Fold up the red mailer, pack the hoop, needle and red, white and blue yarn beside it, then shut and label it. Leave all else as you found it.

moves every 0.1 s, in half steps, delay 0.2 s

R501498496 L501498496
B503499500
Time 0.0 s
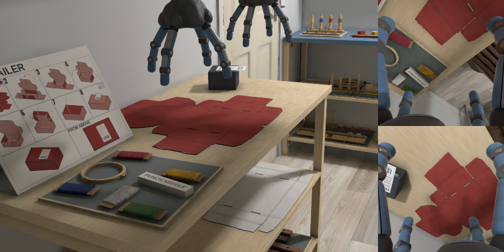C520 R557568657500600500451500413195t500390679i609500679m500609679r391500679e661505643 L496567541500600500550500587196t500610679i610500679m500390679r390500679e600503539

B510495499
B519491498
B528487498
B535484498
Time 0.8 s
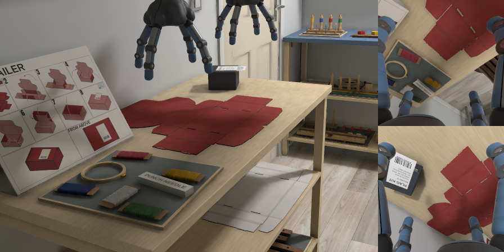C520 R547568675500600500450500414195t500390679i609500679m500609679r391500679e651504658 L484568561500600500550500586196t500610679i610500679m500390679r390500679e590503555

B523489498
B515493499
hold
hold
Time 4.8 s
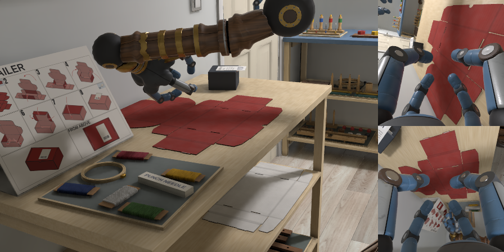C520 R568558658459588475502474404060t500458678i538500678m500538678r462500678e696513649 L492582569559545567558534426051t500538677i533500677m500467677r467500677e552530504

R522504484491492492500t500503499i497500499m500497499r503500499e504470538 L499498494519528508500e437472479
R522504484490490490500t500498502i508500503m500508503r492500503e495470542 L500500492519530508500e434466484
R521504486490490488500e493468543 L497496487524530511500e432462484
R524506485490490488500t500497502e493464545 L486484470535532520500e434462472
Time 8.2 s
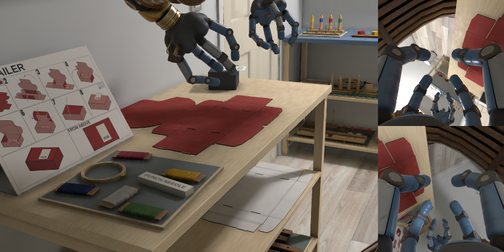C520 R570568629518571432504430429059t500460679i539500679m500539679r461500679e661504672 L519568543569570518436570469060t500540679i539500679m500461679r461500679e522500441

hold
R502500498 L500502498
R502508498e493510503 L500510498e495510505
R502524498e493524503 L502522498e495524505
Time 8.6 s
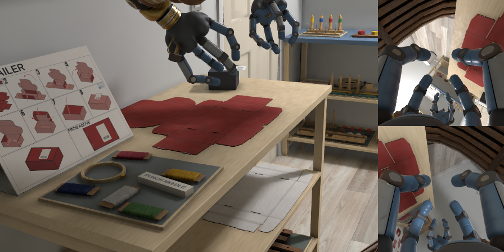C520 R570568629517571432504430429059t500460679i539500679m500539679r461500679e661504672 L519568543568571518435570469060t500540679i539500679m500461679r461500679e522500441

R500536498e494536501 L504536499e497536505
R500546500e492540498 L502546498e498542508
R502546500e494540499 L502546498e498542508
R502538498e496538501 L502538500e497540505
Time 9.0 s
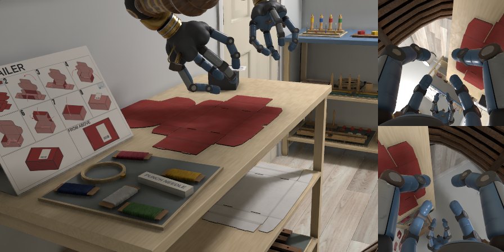C520 R570575629518571432504430429059t500460679i539500679m500539679r461500679e661509672 L519575543568571518435570469060t500540679i539500679m500461679r461500679e521504441

R502538498e496540501 L502538498e497540505
R502540498e494540501 L502540498e497540505
R502538498e494540501 L500538498e497540505
R502536498e496540501 L500536500e495538505
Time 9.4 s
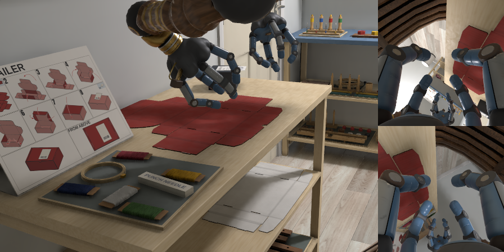C520 R570583629518571432504430429059t500460679i539500679m500539679r461500679e661518672 L519584543568571518435570469060t500540679i539500679m500461679r461500679e522514441

R502538500e496540501 L502536500e495540505
R502538500e494540501 L502538498e497540505
R502538498e494540501 L502538498e497540505
R502534498e496538501 L502534498e497538504
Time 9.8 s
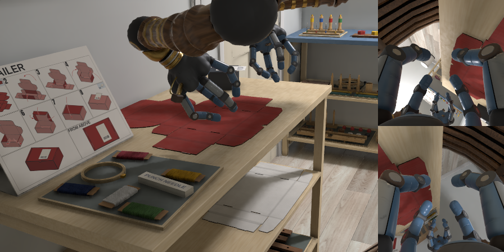C520 R570593629518571432504430429059t500460679i539500679m500539679r461500679e661527672 L519593543568571518435570469060t500540679i539500679m500461679r461500679e521523441

R502524498e495534505 L502524498e496534501
R502510498e495518505 L500510498e495518503
hold
L502500498
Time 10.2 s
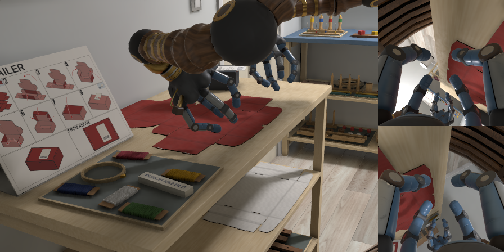C520 R570600629518571432504430429059t500460679i539500679m500539679r461500679e661535672 L519600543568571518435570469060t500540679i539500679m500461679r461500679e521531441

hold
hold
R497528493 L509528508
R495554487 L513552515
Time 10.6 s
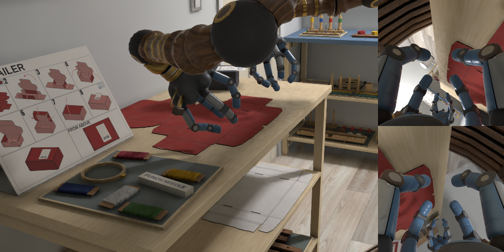C520 R570600629517571432504430429059t500460679i539500679m500539679r461500679e661536673 L519600543568571518435570469060t500540679i539500679m500461679r461500679e521532441

R497550485 L514550513
R498536489 L509536508
R500526492 L507526506
R499520494 L505520503
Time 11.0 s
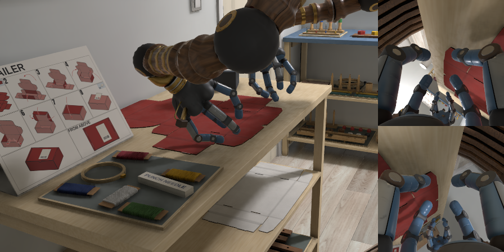C520 R569609626518570431504430429059t500460679i539500679m500539679r461500679e659539670 L521610546569571518436570469060t500540679i539500679m500461679r461500679e523535444

R501512496 L504512501
R500504498 L502504500
hold
Rt500499500
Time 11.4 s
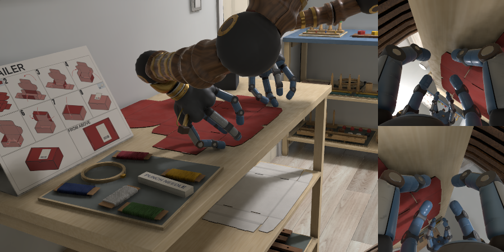C520 R568613625518571432504430429059t500461679i539500679m500539679r461500679e658540668 L522613547568571518435570469059t500539678i539500679m500461679r461500679e524537446

L502500500t500501501
R501500496 L504500503
R498500491 L507500508t500502501
R496500489t500498500 L508500510
R496498489 L508500510
R496496491 L507498508t500503501
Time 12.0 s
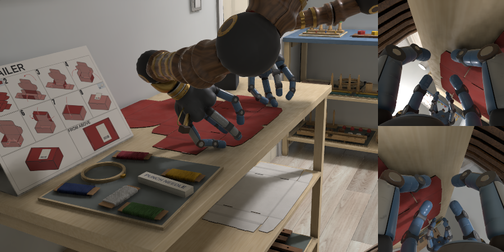C520 R568613625518571432504430429059t500461679i539500679m500539679r461500679e658540668 L522614548568571518435570469058t500538679i539500679m500461679r461500679e524537447

R498494491t500499501 L507496506
R498494491 L507494506
R498494491t500502500 L507492506e493496505
R498490491t500504499 L505490505
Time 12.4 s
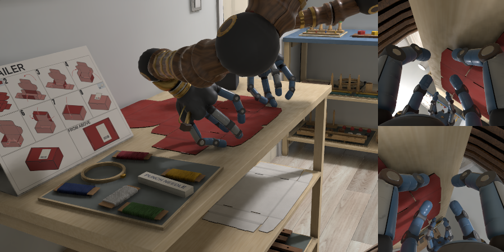C520 R567613623518571432504431428063t500457679i539500679m500539679r461500679e657541668 L523613549568572517435569468061t500541679i539500679m500461679r461500679e523537447

R498486491t500505499 L505488505t500497499
R498482491t500506498 L507484506t500494498
R498480489t500507498 L509480506t500492498
R499478487t500508498 L511476508t500491498
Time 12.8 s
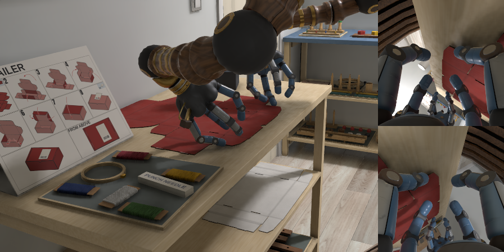C520 R567610623518572433503431428064t500455680i539500679m500539679r461500679e657540668 L523611550568572517435569468066t500546681i539500679m500461679r461500679e522536447

R497478485t500509498e492496507 L510476510t500490497
R492472480 L513472515t500490497
R489468473t500509498 L518468522t500490497
R485468466 L522466529
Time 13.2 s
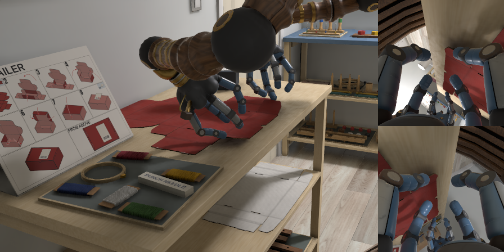C520 R566605622518572433503432427061t500459679i539500679m500539679r461500679e657539670 L524606550567572517435568467062t500543679i539500679m500461679r461500679e522535446

R486470468t500500499 L521468527
R492478482t500495501 L511478515t500501501
L505492505t500505501
Lt500505501
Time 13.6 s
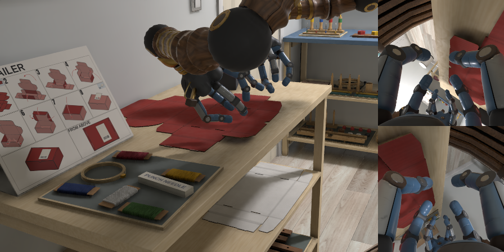C520 R563599616518571432504431428055t500465677i539500679m500539679r461500679e655539670 L528599556568571517435569469054t500534677i539500679m500461679r461500679e520535448

Lt500504501
R504500503t500499500 L501500496
R512502523500498500500 L497504487500498500500
R519504545 L494506478500496500500
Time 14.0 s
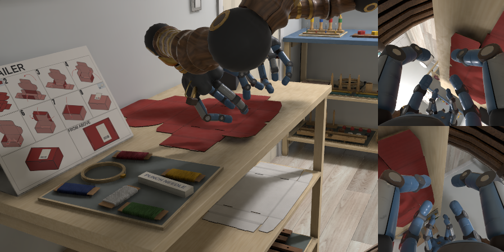C520 R563598616518571432504430429059t500461679i539500679m500539679r461500679e654539670 L528599556568571518435570469059t500539678i539500679m500461679r461500679e520535449

R523504554500496500500 L493506474500496500500e506494481
R525506554 L494508472500496500500
R525506556500496500500 L494514478500496500500
R524508552500496500500 L497520485500496500500
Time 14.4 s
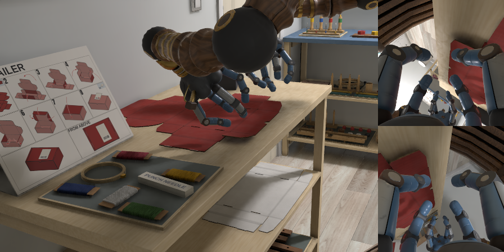C520 R567599626519571432506430429059t500460679i539500679m500539679r461500679e657537672 L526600552568571520436570467060t500540679i539500679m500461679r461500679e522535445

R516522538500496500500e496488511 L500522492
R510534520 L501522496
R505524507 L500514498
R502508500
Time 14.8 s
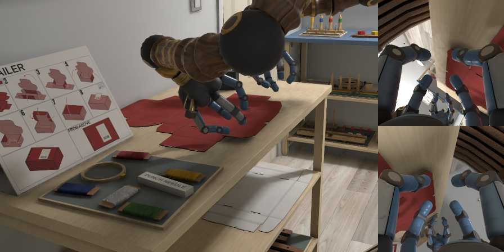C520 R571603636521570432508430429059t500460679i539500679m500539679r461500679e659534674 L525605549567571521437570466060t500540679i539500679m500461679r461500679e525536443

hold
hold
R497516493 L505518505
R493534486 L507534514
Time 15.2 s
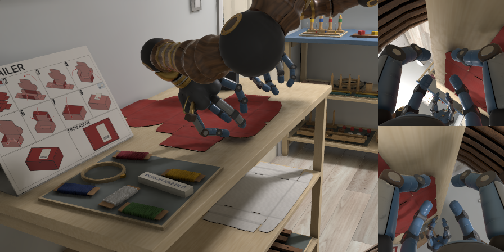C520 R571606636521570432508430429060t500460679i539500679m500539679r461500679e658535674 L525606549567571521437570466060t500540679i539500679m500461679r461500679e525536443

R492534482 L509532516
R493522484 L509522514
R495510485502500500500 L510512512
R495502485 L510502510
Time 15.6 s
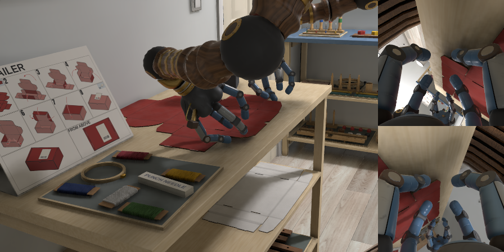C520 R569612634521570432507430429060t500460679i539500679m500539679r461500679e656537672 L526612552568571521437570466060t500540679i539500679m500461679r461500679e526539446

R497496487 L508496510
R496494491 L506494509
R497490493 L505490507
R498486491 L503486505
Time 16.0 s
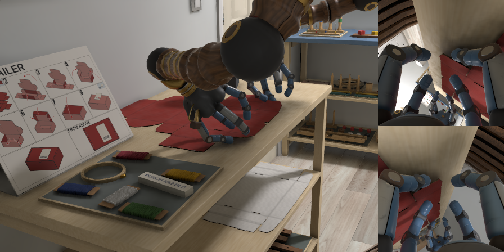C520 R568612631521571433507430429060t500460679i539500679m500539679r461500679e655538671 L528613555567571521437570466060t500540679i539500679m500461679r461500679e526540448

R498482491 L505482503
R498480491 L507480506
R498478489 L507480508e489492506
R497478487 L508478510t500499500e487492505
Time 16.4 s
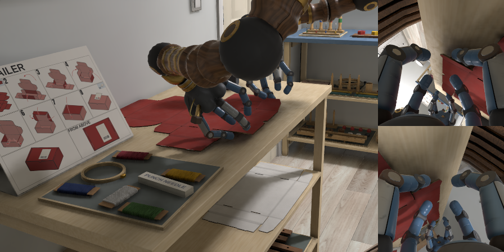C520 R567610630521571433507430429060t500460679i539500679m500539679r461500679e655538671 L529610556567571521437570466060t500540679i539500679m500461679r461500679e525539449

R493474484 L509474514
R492472480e488494508 L511472517
R489472475t500501501 L514470521
R489474473 L515472524
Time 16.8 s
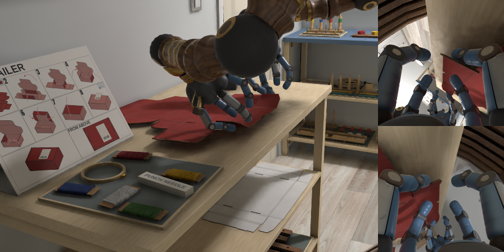C520 R566604627521571433507430429060t500460679i539500679m500539679r461500679e654537671 L530605559567571521437570466060t500540679i539500679m500461679r461500679e523538449

R494482482 L509484514
L505494505
Rt500501499 Lt500498499
hold
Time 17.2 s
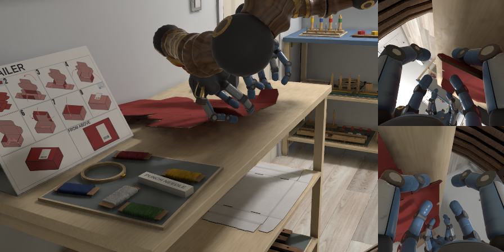C520 R564600623521571433507431428060t500460680i539500679m500539679r461500679e653536672 L532600563567571521437570466061t500541679i539500679m500461679r461500679e522538451

Rt500501499
hold
R502502500 L501502496
R508516512 L495516485
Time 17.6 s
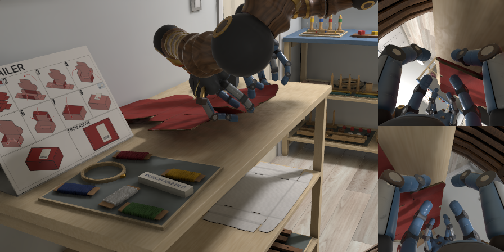C520 R564600623521571433507430429059t500461679i539500679m500539679r461500679e653537672 L532600563567571521437570466059t500539678i539500679m500461679r461500679e522538451

R515530524t500499500 L489530473
R517536526 L487536473
R514536521 L489536475
R512532519 L488532477t500501500
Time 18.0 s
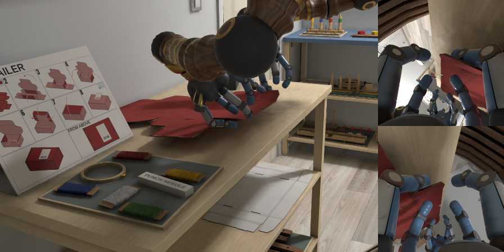C520 R566605626521571432507430429059t500460679i539500679m500539679r461500679e654537672 L531605559567571521437570466059t500539678i539500679m500461679r461500679e523539450

R514526523 L489524475
R515514526 L487514473
R517502526e504488511 L488504471
R515488524 L489488475
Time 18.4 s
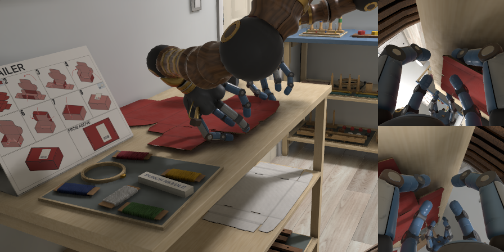C520 R568611631521570432507430429060t500460679i539500679m500539679r461500679e655538671 L528611554568571521437570466060t500540679i539500679m500461679r461500679e525539448

R511478517 L492478482
R505484507 L496484489
R502494502 Lt500499500
hold
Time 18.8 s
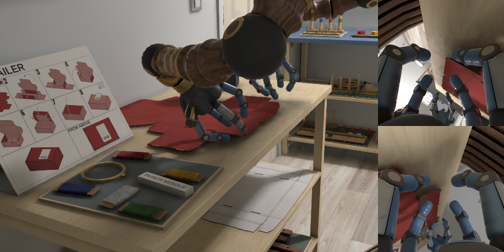C520 R571609636521571433507430429060t500460679i539500679m500539679r461500679e658536673 L525609550567571521437570466060t500540679i539500679m500461679r461500679e526538444

hold
R500500490500502500500 L502508500
R497500483500504500500 L500518498e494500507
R496500479500504500500 L496516489
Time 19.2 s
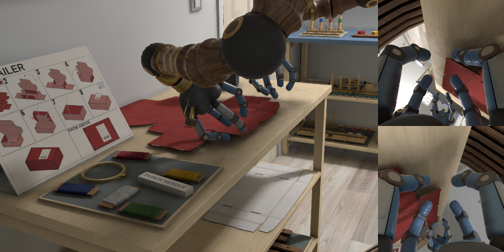C520 R571609636521571433507430429060t500460679i539500679m500539679r461500679e657535673 L525609550567571521437570466060t500540679i539500679m500461679r461500679e526538444

R496500479500504500500 L488510479
R496502479500504500500 L481502475500502500500
R496502481500504500500 L474494478500506500500
R498500481500506500500 L468488485500510500500
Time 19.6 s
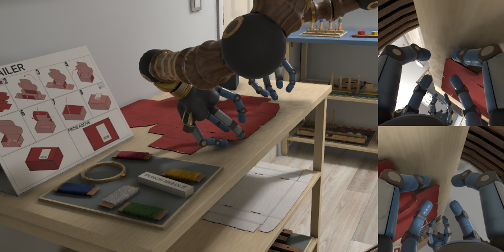C520 R569609632519571432505430429060t500460679i539500679m500539679r461500679e658537671 L523613547568571521437570466060t500540679i539500679m500461679r461500679e526537444

R497500483 L469488491500510500500
R498500489500502502500 L482492496
R501500494 L496496497
L502498498
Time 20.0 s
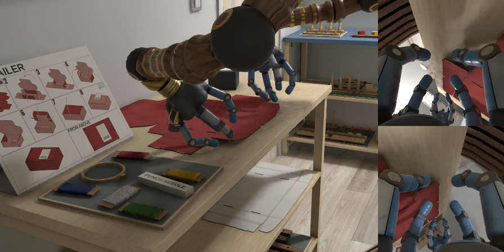C520 R568610628517571431503430429060t500460679i539500679m500539679r461500679e659539670 L516610544569571517435570470059t500540679i539500679m500461679r461500679e521534445

hold
L502498500
R497500493 L510498510
R493500486 L516496522
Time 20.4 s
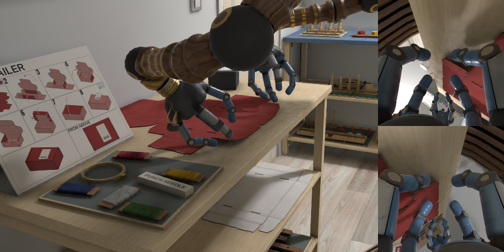C520 R568610628516571431503430429060t500460679i539500679m500539679r461500679e659539669 L516610544569571517435570470059t500540679i539500679m500461679r461500679e521534446

R492502482 L518498522
R492504482 L515500517
R493502486 L512502513
R494500489 L508502510
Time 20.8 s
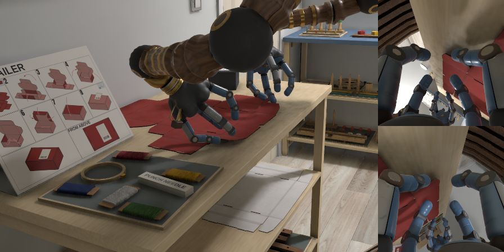C520 R566610625516571431503430429060t500460679i539500679m500539679r461500679e658540668 L519610548569571517435570470059t500540679i539500679m500461679r461500679e521535448

R496500489 L507500508
R498498489500500500500t500501500 L507498508
R496494489 L507494508e490494508
R496488489 L508488510t500499500e491494506
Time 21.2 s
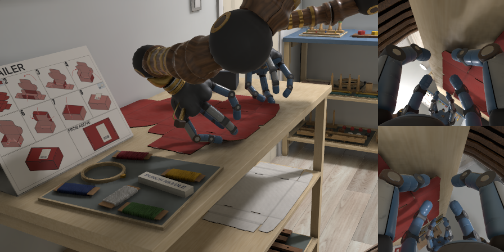C520 R565611623516571432502430428061t500459679i539500679m500539679r461500679e657541668 L520610550569571516435570470060t500540679i539500679m500461679r461500679e521536449

R495484487 L510484510
R495482485t500503499 L510482510t500498500
R494482482t500504499e491496504 L512482513502502498500
R494482482 L511482515t500498500
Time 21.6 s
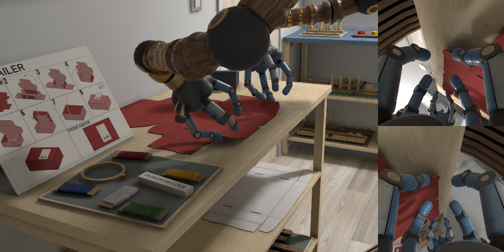C520 R565608622517572432502431428061t500458679i539500679m500539679r461500679e656540668 L521608551568571516435569469061t500541679i539500679m500461679r461500679e520535449

R495490485 L510488512t500498500
R498498489t500501501
hold
Rt500499502 Lt500501501
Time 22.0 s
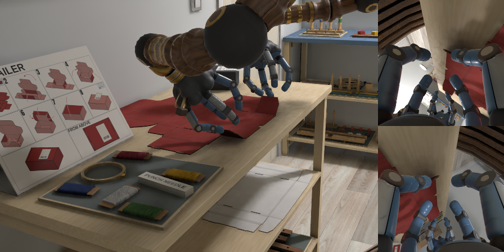C520 R564605620516572432502431427057t500463678i539500679m500539679r461500679e655539669 L522604552568572516435569469058t500538678i539500679m500461679r461500679e519534449

R498500489t500498502 L507500506
R495492485t500497502 L510492510t500502501
R490484478 L515482517
R488480471t500496501 L517478524t500503501
